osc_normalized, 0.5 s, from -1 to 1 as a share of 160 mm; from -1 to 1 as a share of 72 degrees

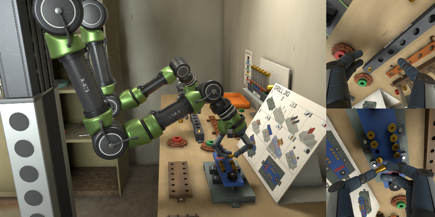R 559 -132 77, 1 0 -100, -97 23 -1, 11, tips 0 -16 128, 12 18 130, -12 6 129. L 482 297 101, 0 0 -100, 77 64 0, 78, tips 0 48 146, 12 -47 147, -12 -47 147. Base. Camera 321 -1038 531, 2 96 -29, 100 -3 -4

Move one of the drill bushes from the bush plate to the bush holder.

[-0.170, -0.082, 0.136, 0.000, 0.001, -0.021, 0.89, 0.000, 0.000, 0.000, 0.000, 0.000, 0.000, 0.000, 0.000, 0.000, 0.000, 0.000, 0.000, 0.000, 0.000, 0.000, -0.25, 0.000, 0.000, 0.000, 0.000, 0.000, 0.000, 0.000, 0.000, 0.000, 0.000, 0.000, 0.000]
